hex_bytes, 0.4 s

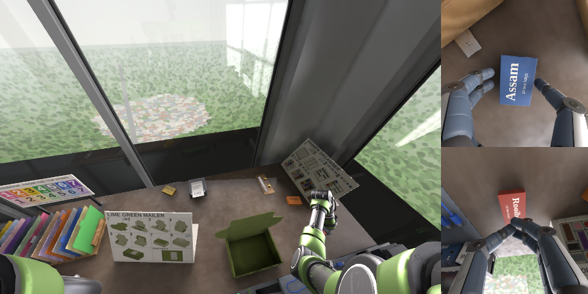R 570 887 292, 29 96 4, -14 0 99, 0, tips 0 -6 144, 12 2 146, -12 2 146. L -692 948 28, -14 99 6, 40 0 92, 67, tips 0 42 145, 12 -42 147, -12 -42 147. Base. Camera 973, 0 69 73, 100 0 0

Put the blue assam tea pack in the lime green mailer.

800800800800800800FFF8008008008008008008008008007F68038028008008009538007B5800800849800800848800800800800
